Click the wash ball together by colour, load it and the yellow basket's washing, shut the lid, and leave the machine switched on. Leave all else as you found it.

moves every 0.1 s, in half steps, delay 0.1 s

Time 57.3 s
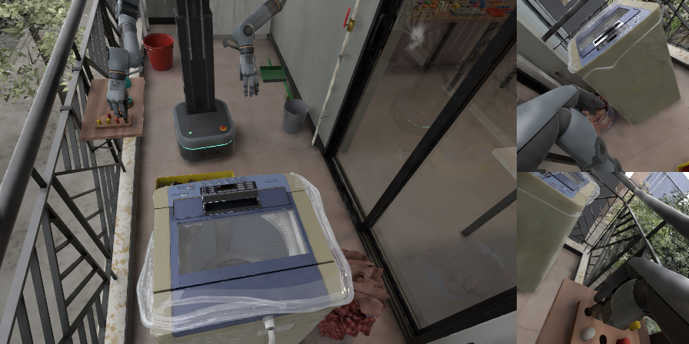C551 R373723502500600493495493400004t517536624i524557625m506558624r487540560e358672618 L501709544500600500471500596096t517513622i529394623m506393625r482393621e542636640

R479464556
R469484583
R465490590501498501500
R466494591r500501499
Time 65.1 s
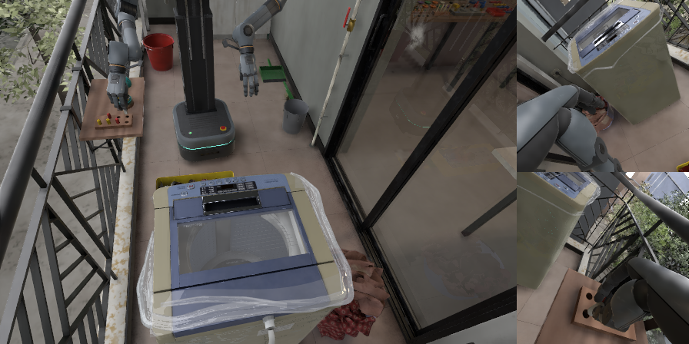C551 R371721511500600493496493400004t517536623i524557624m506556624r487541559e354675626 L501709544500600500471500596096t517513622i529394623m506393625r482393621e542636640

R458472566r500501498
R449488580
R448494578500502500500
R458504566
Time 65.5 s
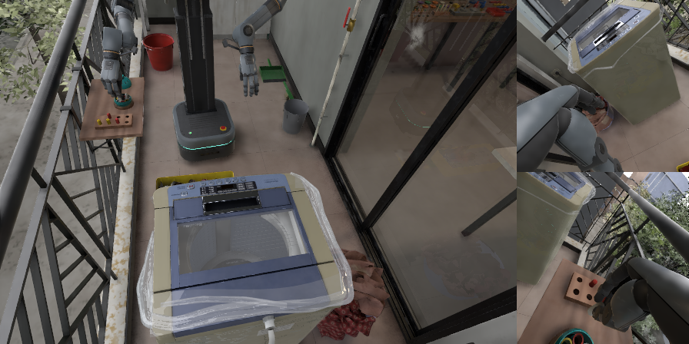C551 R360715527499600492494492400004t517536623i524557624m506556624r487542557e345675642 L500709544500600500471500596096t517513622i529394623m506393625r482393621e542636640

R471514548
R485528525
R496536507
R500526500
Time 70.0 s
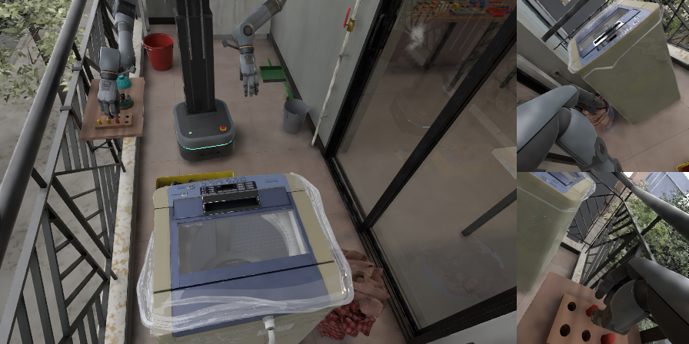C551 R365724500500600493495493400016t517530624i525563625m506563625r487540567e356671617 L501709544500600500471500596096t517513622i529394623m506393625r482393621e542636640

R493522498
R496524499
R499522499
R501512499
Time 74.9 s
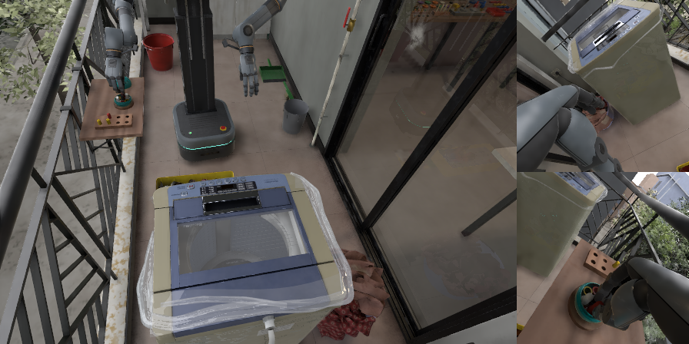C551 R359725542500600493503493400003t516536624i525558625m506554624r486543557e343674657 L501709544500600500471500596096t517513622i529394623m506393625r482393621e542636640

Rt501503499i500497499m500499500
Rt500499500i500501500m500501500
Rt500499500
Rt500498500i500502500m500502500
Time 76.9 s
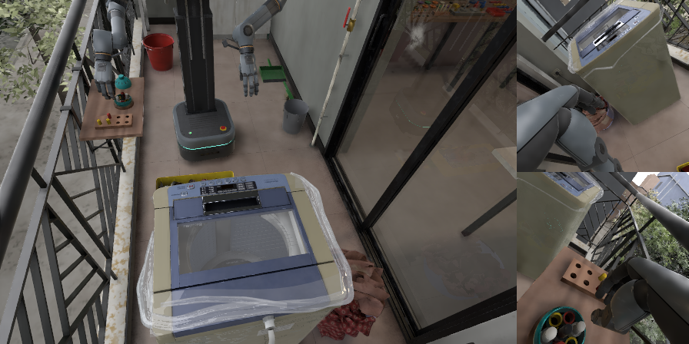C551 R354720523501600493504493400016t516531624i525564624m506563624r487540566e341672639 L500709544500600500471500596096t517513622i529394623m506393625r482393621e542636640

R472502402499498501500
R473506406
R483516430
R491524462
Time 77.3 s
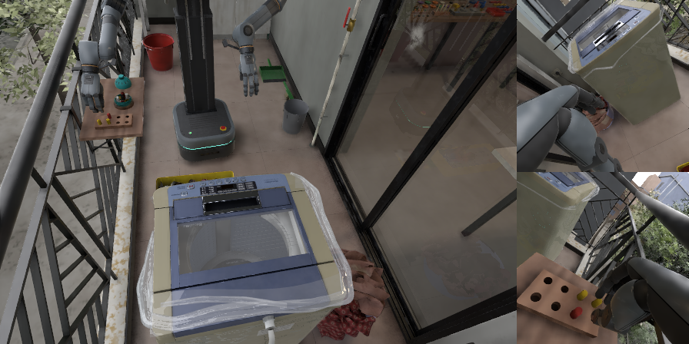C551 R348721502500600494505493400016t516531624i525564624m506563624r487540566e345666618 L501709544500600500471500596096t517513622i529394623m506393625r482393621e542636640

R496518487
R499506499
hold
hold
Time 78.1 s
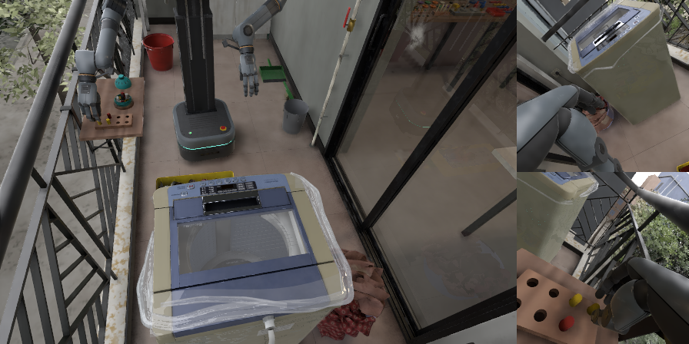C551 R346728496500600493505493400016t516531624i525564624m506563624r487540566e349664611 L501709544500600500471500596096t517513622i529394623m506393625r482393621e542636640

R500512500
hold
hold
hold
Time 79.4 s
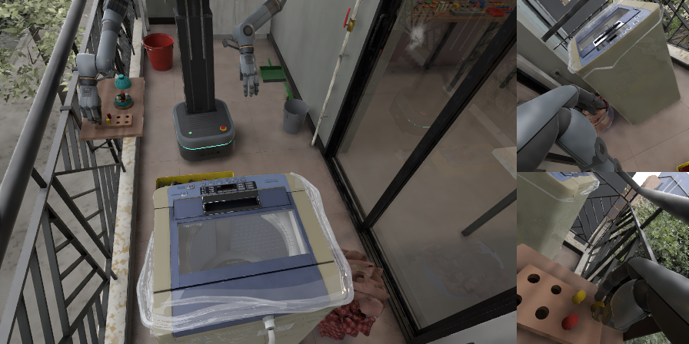C551 R346730496500600493505493400005t517537623i525560624m506558624r487540565e350664610 L501709544500600500471500596096t517513622i529394623m506393625r482393621e542636640

Ri500494498m500495498r500500497
R500490500t501510497r500500497
R500472500
R501450504r500500497
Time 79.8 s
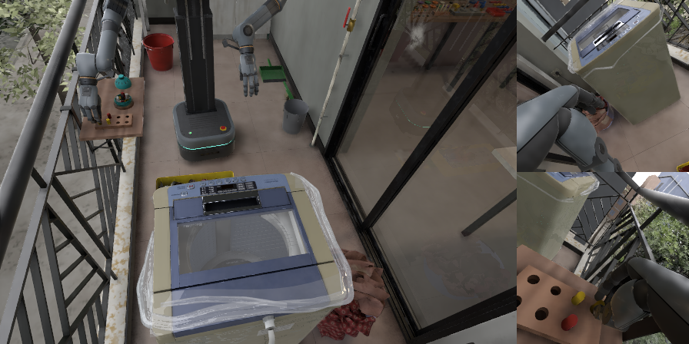C551 R346729496500600493505493400004t517538623i525559624m506558624r487540562e349664610 L501709544500600500471500596096t517513622i529394623m506393625r482393621e542636640

R503432511
R507440535r500500497
R514468572
R520490598
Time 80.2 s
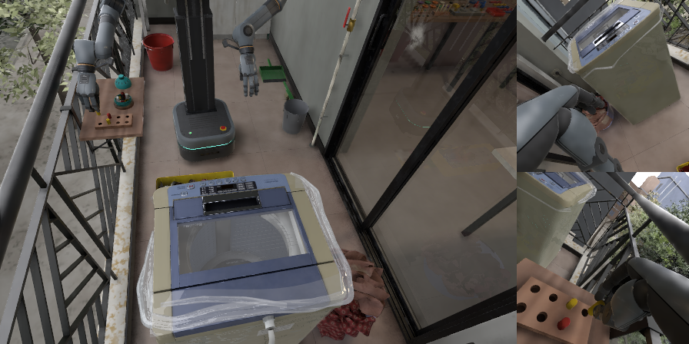C551 R348716504500600493505493400004t517538623i525559624m506558624r487540559e342666621 L501709544500600500471500596096t517513622i529394623m506393625r482393621e542636640

R522496606501502499500r500501499
R522496606
R524498605501502499500
R521502594r500501499
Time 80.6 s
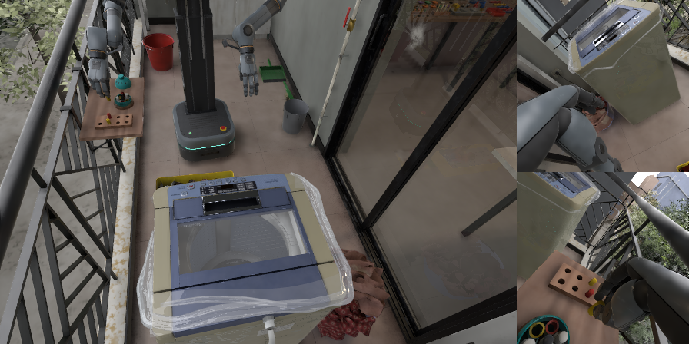C551 R353715527500600493504493400004t517538623i525559624m506558624r487541558e339671643 L500709544500600500471500596096t517513622i529394623m506393625r482393621e542636640

R516510577
R509522550
R505536523
R503534506
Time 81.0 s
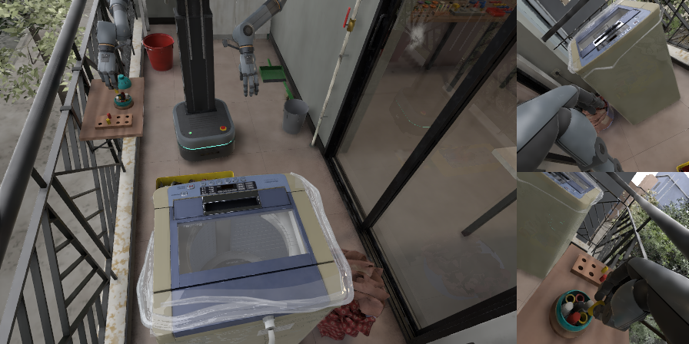C551 R355719539500600493503493400004t517538623i525559624m506558624r487542557e340672654 L501709544500600500471500596096t517513622i529394623m506393625r482393621e542636640

R501518499
hold
hold
hold
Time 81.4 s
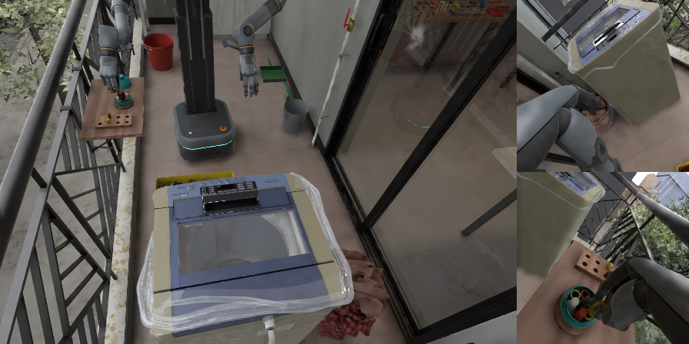C551 R355721538500600493504493400004t517538623i525559624m506558624r487542557e340672654 L501709544500600500471500596096t517513622i529394623m506393625r482393621e542636640

R499504501
R499510499
R499512499
R499512499
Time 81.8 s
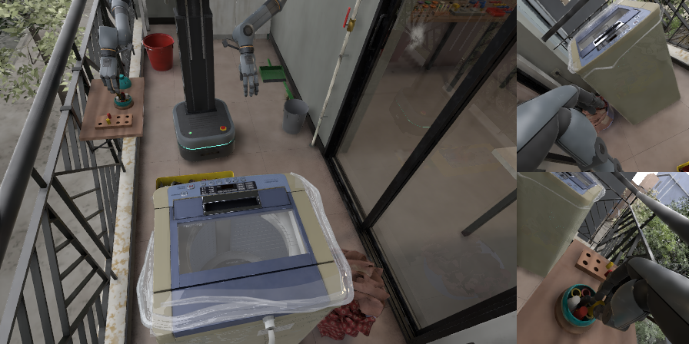C551 R355723538500600493504493400004t517538623i525559624m506558624r487542557e340672654 L501709544500600500471500596096t517513622i529394623m506393625r482393621e542636640

R500512500
R501510501
hold
hold
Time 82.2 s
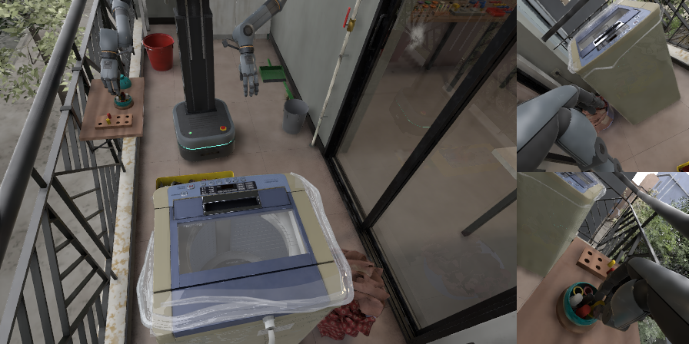C551 R355725538500600493504493400004t517538623i525559624m506558624r487542557e341673654 L501709544500600500471500596096t517513622i529394623m506393625r482393621e542636640

hold
Rt500505499i500497499m500497499
R500500500t499500500i500499500m500499500
Rt500499500i500501500m500501500
Rt500499500i500502500m500502500
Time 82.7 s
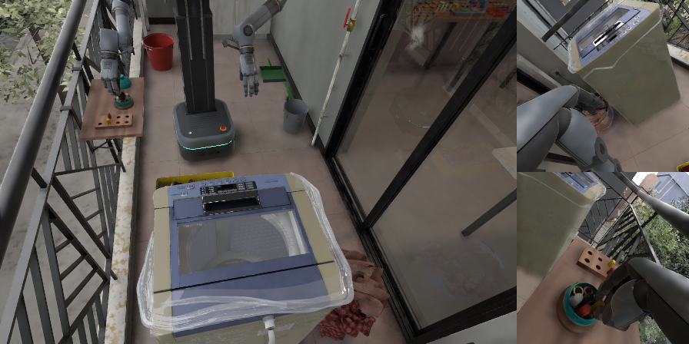C551 R355725538500600493504493400006t516536623i525560625m506558625r487542557e341673654 L501709544500600500471500596096t517513622i529394623m506393625r482393621e542636640

Rt501498500i500503500m500503500
Rt500498500i500503500m500503500
hold
Rt500497500i500501500m500502500r500499504
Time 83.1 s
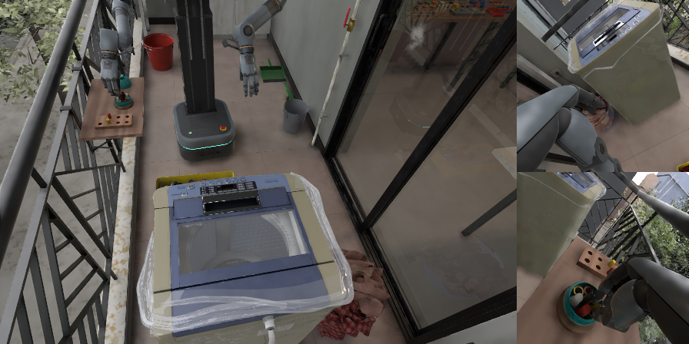C551 R355725538500600493504493400010t517534623i525562625m506561624r487542557e341673654 L501709544500600500471500596096t517513622i529394623m506393625r482393621e542636640

Rt500497500r500499505
Rr500499505
Rt500498500m500501500r500499506
R500498500
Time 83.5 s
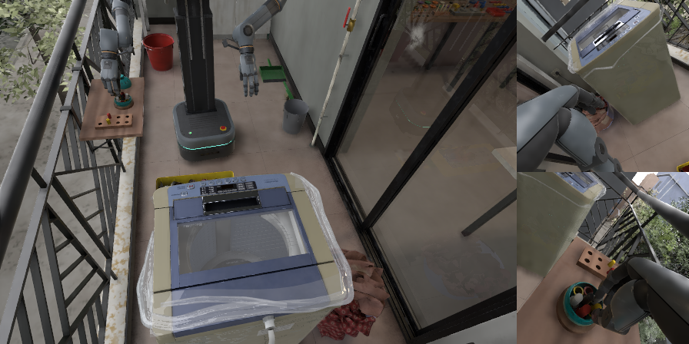C551 R355725538500600493504493400015t516531623i525563625m506563624r487541561e341673654 L501709544500600500471500596096t517513622i529394623m506393625r482393621e542636640

R500488500r500500504
R500470497500502500500
R499468482500504500500
R501480455500506500500
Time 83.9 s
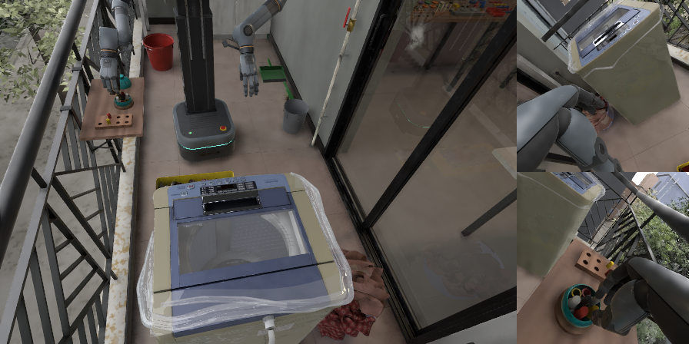C551 R355721538500600493503493400016t516530623i525563625m506563624r487540566e341673652 L501709544500600500471500596096t517513622i529394623m506393625r482393621e542636640

R501496432500508500500
R501502415500510500500
R501504410500512500500
R503504408500514500500
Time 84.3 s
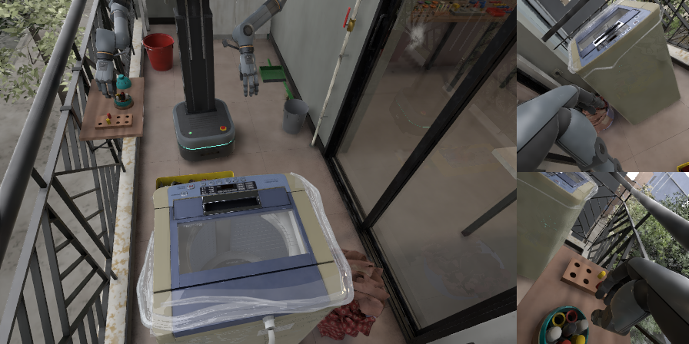C551 R355720522500600493496493400016t516530623i525563625m506563624r487540566e345674636 L500709544500600500471500596096t517513622i529394623m506393625r482393621e542636640

R504504410499514501500
R503502411499512501500
R503508428499510501500
R501522455
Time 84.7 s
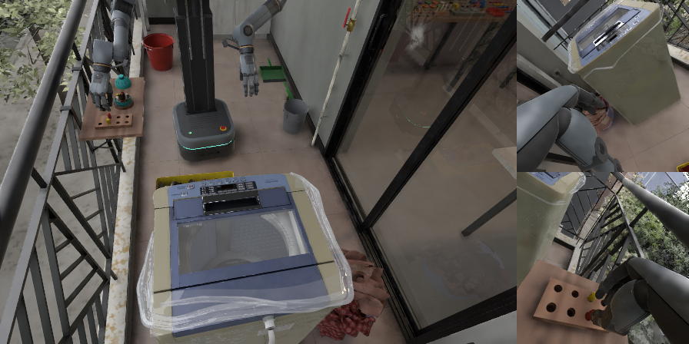C551 R356721505499600494487494401016t516530623i525563625m506563624r487540566e352672621 L501709544500600500471500596096t517513622i529394623m506393625r482393621e542636640

R500524480
hold
hold
R500500503
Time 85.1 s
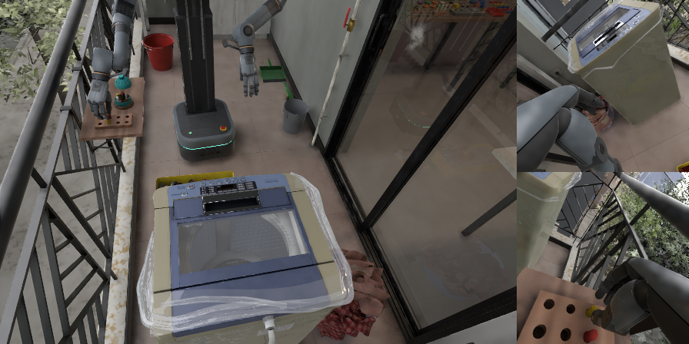C551 R356725498499600493485493401016t516530623i525563625m506563624r487540566e356670614 L501709544500600500471500596096t517513622i529394623m506393625r482393621e542636640

hold
R500506500
R499516499
R497524500
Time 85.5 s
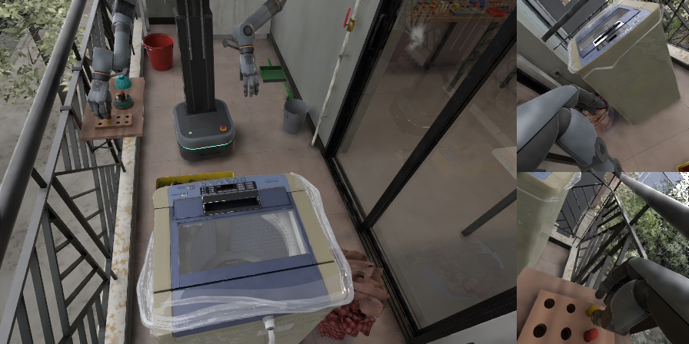C551 R356726498499600493485493401016t516530623i525563625m506563624r487540566e356670614 L501709544500600500471500596096t517513622i529394623m506393625r482393621e542636640

R496524499
R497518500
R500508500
hold
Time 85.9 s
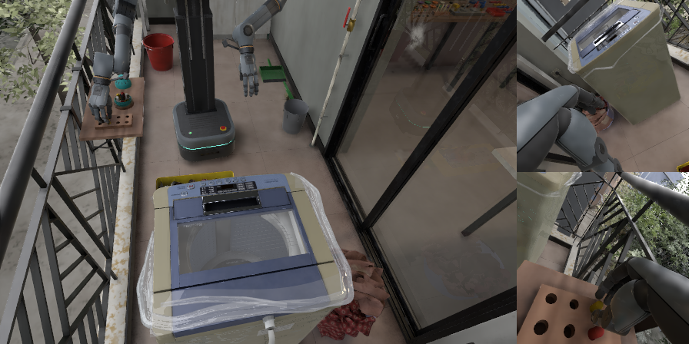C551 R355730498499600493485493401016t516530623i525563625m506563624r487540566e357670614 L501709544500600500471500596096t517513622i529394623m506393625r482393621e542636640

hold
Rt500502500i500498500m500497500
Rt500504500i500495500m500495500
hold
Rt500504500i500495500m500495500
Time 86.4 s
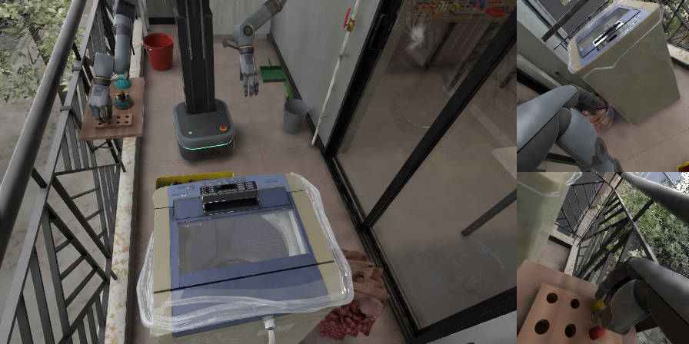C551 R355730498499600493485493401013t516532623i525562625m506561625r487540566e357670614 L501709544500600500471500596096t517513622i529394623m506393625r482393621e542636640

Rt500504500i500495500m500495500
Rt500499500i500500499m500495500
Rt501502499i500498499m500499499
Rt501508497i500497498m500498498r500500499
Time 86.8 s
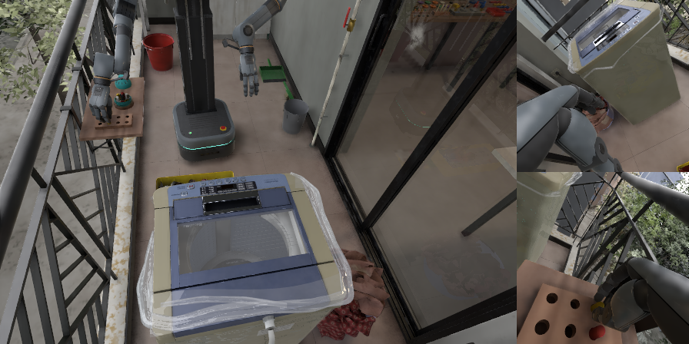C551 R355730498499600493485493401007t516533624i524558625m506556625r487540566e357670614 L501709544500600500471500596096t517513622i529394623m506393625r482393621e542636640

Rt501511497i500495499m500498498r500500497
hold
Rr500500497
Rm500496499r500500497
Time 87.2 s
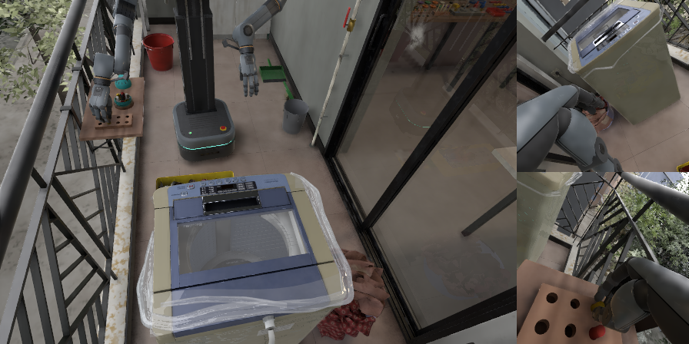C551 R355730498499600493485493401005t517535623i524558625m506557624r487541564e357670614 L501709544500600500471500596096t517513622i529394623m506393625r482393621e542636640

R500498500m500496498
R500482500r500500497
R500464500i500495498r500500497
R500444503500502500500t501509497e479496507
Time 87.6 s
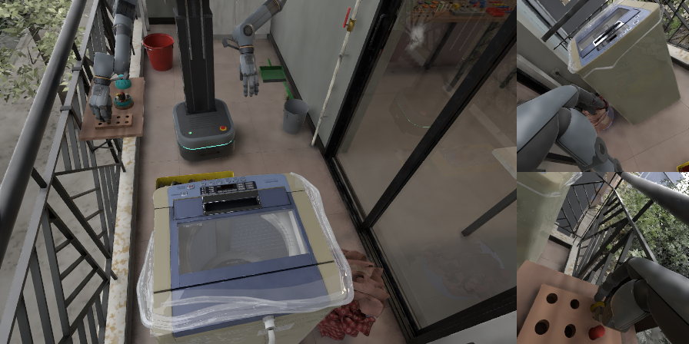C551 R355729498499600493485493401005t516535623i524558625m506556624r487541561e357670614 L501709544500600500471500596096t517513622i529394623m506393625r482393621e542636640

R501436513r500501497
R512452544500506500500t501510497
R520476575501510499500t501511497i500494498m500496498
R524490594501514499500t502512496m500495498r500501499
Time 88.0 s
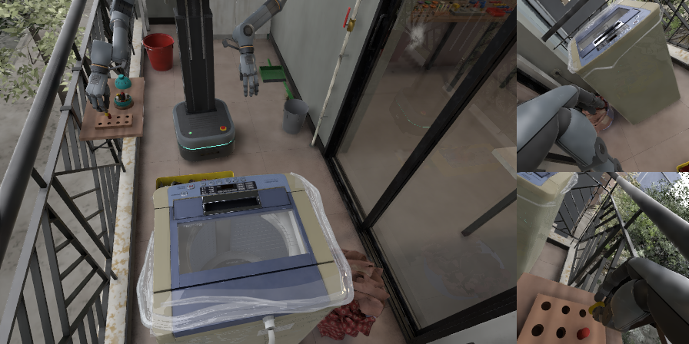C551 R356717502498600493483493402005t516535623i524558624m506556624r487541558e352671619 L501709544500600500471500596096t517513622i529394623m506393625r482393621e542636640

R527494597500514500500i499493498
R525496595500514500500r500501499
R524498591501512499500
R520506575501510499500
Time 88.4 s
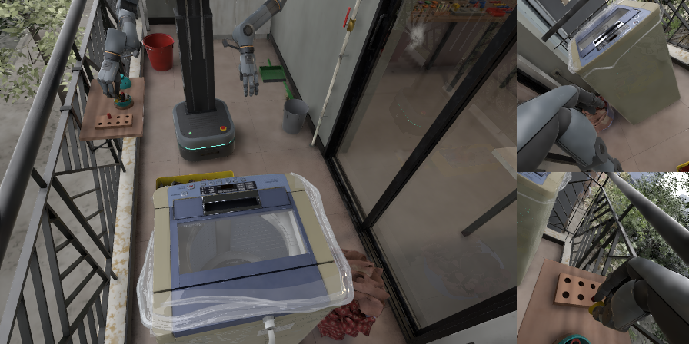C551 R361715522498600493473492404004t517536623i524558625m506556624r486542557e353678637 L501709544500600500471500596096t517513622i529394623m506393625r482393621e542636640

R515516555501508501500
R508530528
R503536509501502499500
R501526501
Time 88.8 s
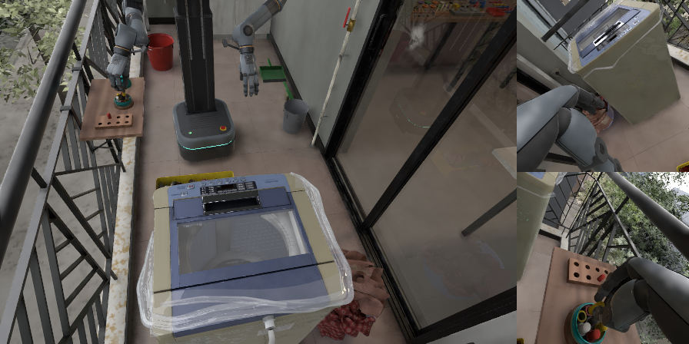C551 R365718535497600493467492406004t517536623i524558625m506556624r486543556e355680649 L501709544500600500471500596096t517513622i529394623m506393625r482393621e542636640

hold
hold
hold
R500500500
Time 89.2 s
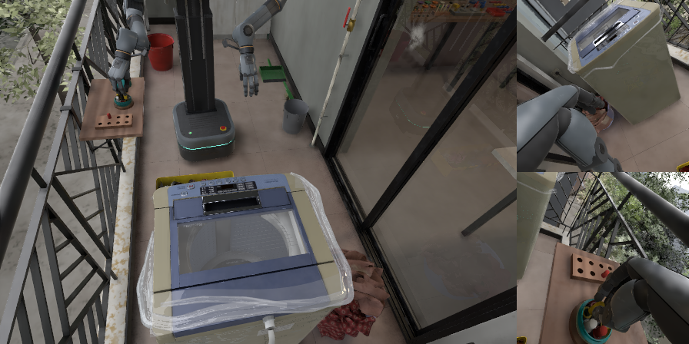C551 R365721535498600494467493406004t517536623i524558625m506556624r486543556e356680649 L501709544500600500471500596096t517513622i529394623m506393625r482393621e542636640

hold
R503504500
R504510501
R504512501
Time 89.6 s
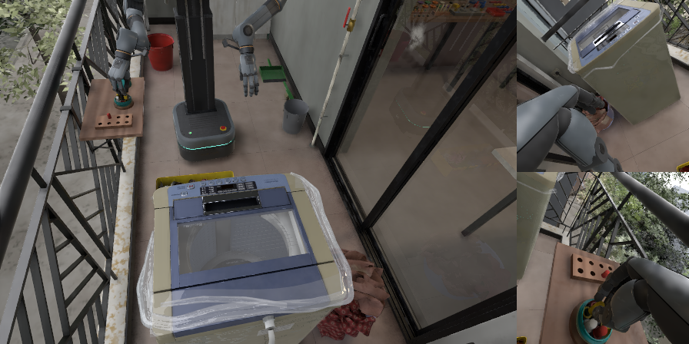C551 R365722535498600494467493406004t517536623i524558625m506556624r486543556e356680649 L501709544500600500471500596096t517513622i529394623m506393625r482393621e542636640

R501512501
R500512500
R500512500
R500508500
